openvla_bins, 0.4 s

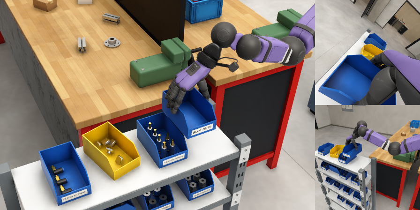R 97 1 1388, 0 81 59, -89 27 -37, 93, tips 15 -10 122, 22 105 119, 4 100 123, -12 104 119, -28 103 97. Base. Camera 2246, 2 -78 -62

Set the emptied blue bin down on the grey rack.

128 128 128 128 128 128 226 128 128 128 128 128 128 128 128 128 128 128 128 128 128 128 79 128 128
